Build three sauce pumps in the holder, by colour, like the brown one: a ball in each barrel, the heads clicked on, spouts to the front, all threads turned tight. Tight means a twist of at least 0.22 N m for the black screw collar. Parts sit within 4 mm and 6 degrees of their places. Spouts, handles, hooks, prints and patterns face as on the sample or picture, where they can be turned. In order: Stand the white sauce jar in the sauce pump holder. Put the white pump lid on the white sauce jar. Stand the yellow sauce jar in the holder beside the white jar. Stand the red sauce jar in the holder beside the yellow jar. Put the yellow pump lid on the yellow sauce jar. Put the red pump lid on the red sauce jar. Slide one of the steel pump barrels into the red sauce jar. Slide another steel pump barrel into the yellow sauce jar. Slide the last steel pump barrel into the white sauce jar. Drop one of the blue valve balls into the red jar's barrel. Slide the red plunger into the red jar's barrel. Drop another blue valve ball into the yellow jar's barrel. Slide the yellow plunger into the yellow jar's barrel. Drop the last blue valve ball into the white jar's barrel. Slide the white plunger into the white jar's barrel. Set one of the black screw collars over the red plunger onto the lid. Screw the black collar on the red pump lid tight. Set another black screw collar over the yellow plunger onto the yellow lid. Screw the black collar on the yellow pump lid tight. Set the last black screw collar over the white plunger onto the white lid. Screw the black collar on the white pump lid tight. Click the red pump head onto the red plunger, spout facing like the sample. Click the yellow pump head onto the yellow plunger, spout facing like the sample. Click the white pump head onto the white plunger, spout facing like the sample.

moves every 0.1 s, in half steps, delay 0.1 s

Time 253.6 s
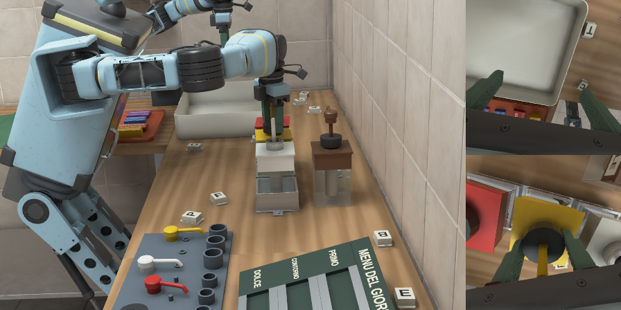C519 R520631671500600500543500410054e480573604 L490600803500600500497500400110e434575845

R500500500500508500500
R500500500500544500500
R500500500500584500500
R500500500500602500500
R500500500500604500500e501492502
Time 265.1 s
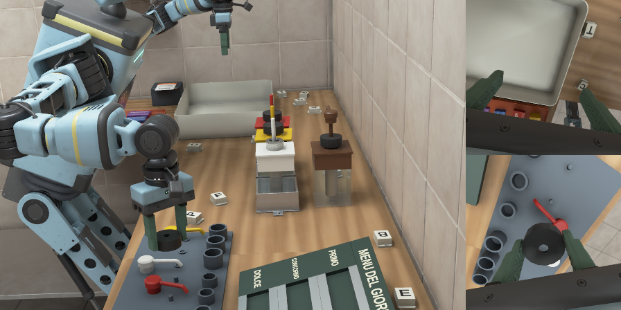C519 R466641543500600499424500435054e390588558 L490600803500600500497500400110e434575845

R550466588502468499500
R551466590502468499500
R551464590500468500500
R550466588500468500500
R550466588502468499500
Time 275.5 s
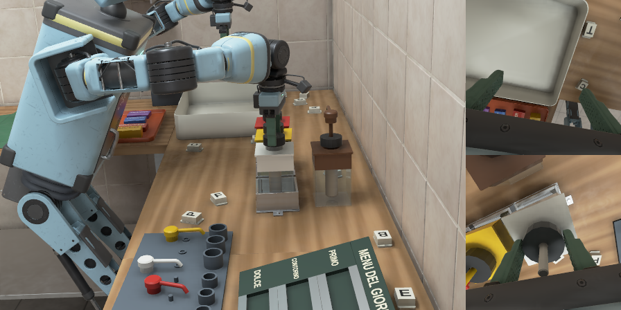C519 R519629641500600500482500402054e466568584 L490600803500600500497500400110e434576845

R500498500500508500500
R500500500500546500494
R500500500500586500500
R498500501500604500500e501488504
R499500502500608500500
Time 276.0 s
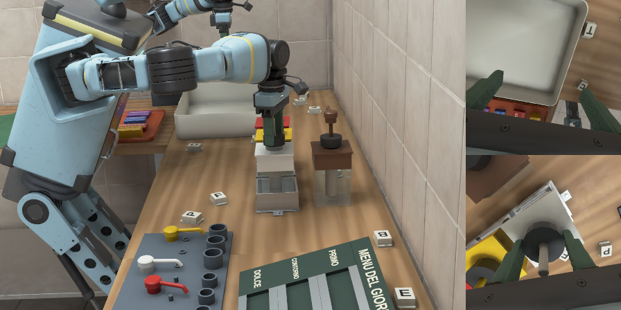C519 R519629641500600500443500418054e466567584 L490600803500600500497500400110e434576845

R501500502500608500500
R500500500500608500500
R500500500500608500500e498490501
R500500500500608500500
R501500502500608500500
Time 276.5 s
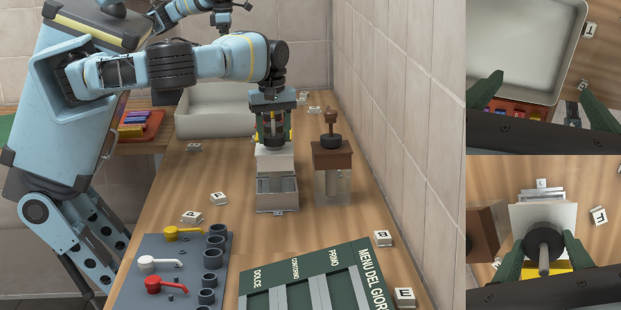C519 R519629641500600500400500507054e466565585 L490600803500600500497500400110e434575845

R501500502502608499500e501492502
R501500502502606499500
R501498502500608500500
R501498502500608500500e501492502
R500500500502608499500
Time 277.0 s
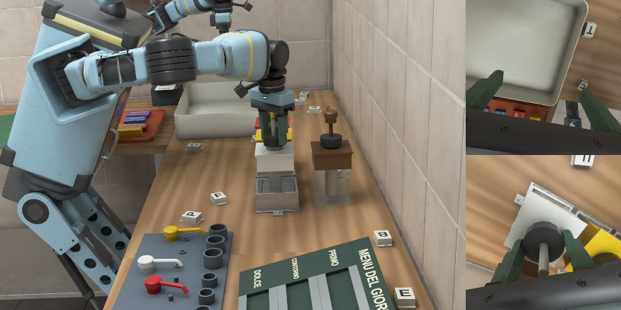C519 R519629641500600499454501589054e466564586 L490600803500600500497500400110e434575845

R500498500502608499500e499486502 Le501498502
R500498500502608499500
R500498500500608500500
R500500500500606500500e499490502
R501498502502606499500
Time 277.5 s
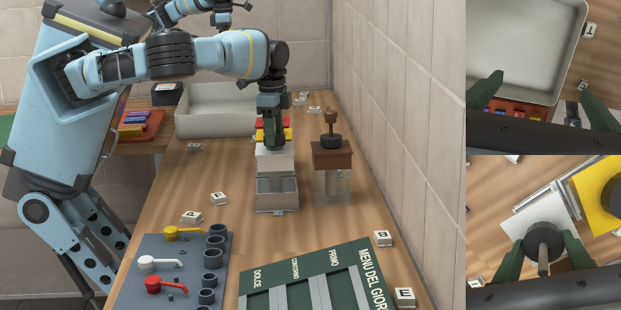C519 R519630641500600500552500585054e466561586 L490600803500600500497500400110e434575845

R501498502502608499500
R501500502502610499500e500484506
R500500500502608499500
R500498500500608500500
R500498500500600500511
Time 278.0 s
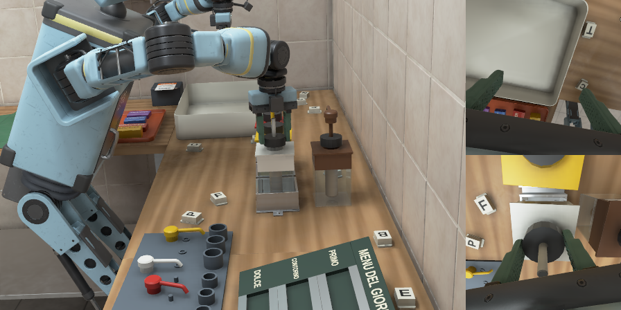C519 R519630641500600500600500500054e466558587 L490600803500600500497500400110e434576845

R501498502502562499500
R498500501500522500500
hold
hold
hold
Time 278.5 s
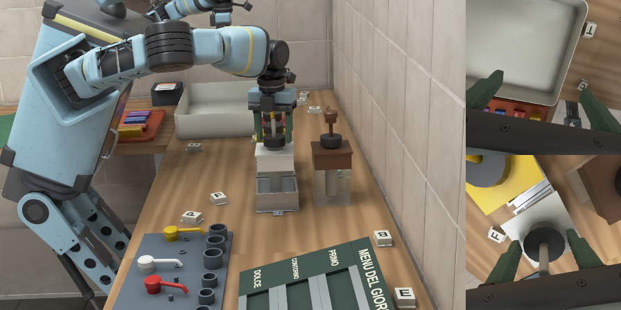C519 R519629641500600500592500462065e466557588 L490600803500600500497500400110e434576845

R500502500500454500500
R500502500500408500500e499506496
R500500500500394500500
R500498500500392500500
R499500498500392500500
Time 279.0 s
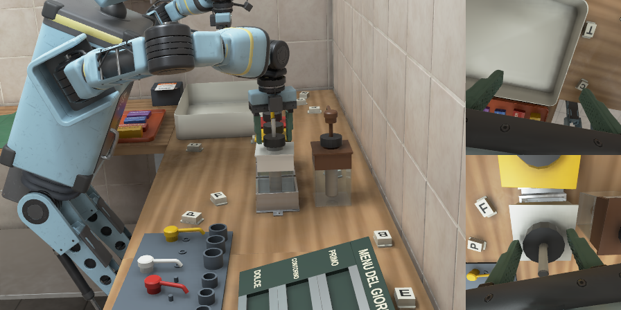C519 R519630641500600500594500535065e466559587 L490600803500600500497500400110e434576845

R500500500500392500500e501510498
R500502500500392500500
R500500500500392500500
R500500500500392500500e499504498
R500500500499392498500
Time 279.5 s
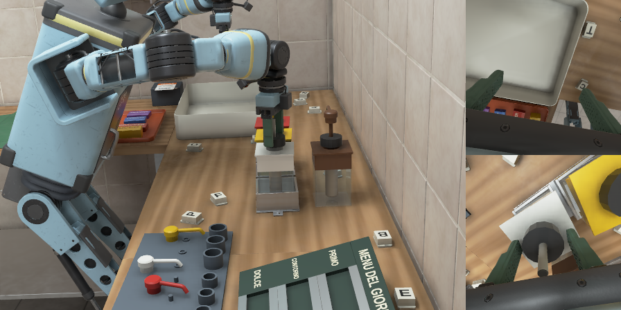C519 R519630641499600500519500598065e466562586 L490600803500600500497500400110e434576845

R500500500499392498500
R500502500500392500500
R502500499500392500500
R500500500500392500500e502502499
R498500501500392500500
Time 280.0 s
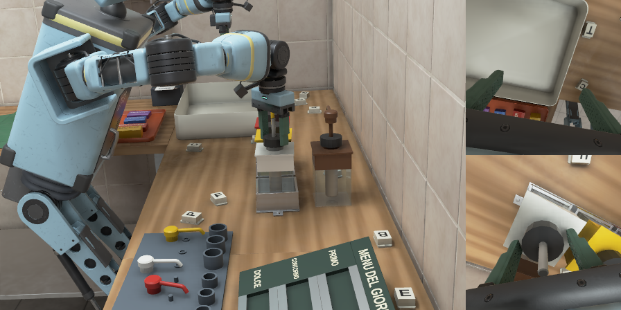C519 R519630641500600500426500567065e466565585 L490600803500600500497500400110e434576845

R500500500500392500500
R500500500500392500500
R500500500500392500500e499504498
R500500500500394500500
R500500500499392498500
